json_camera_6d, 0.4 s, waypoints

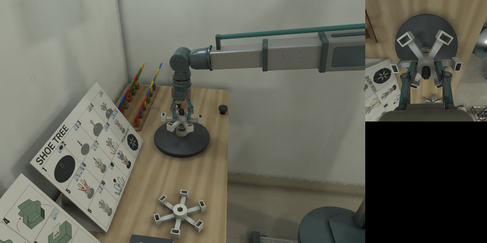R -3 -26 1105, 0 81 59, 100 5 -8, 44. Base. Camera 749, -1 -81 -59
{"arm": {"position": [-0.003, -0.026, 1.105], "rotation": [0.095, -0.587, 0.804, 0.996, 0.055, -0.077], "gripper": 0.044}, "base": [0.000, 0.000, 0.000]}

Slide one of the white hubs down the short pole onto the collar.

{"arm": {"position": [-0.003, -0.025, 1.106], "rotation": [0.099, -0.586, 0.804, 0.995, 0.058, -0.079], "gripper": 0.062}, "base": [0.000, 0.000, 0.000]}
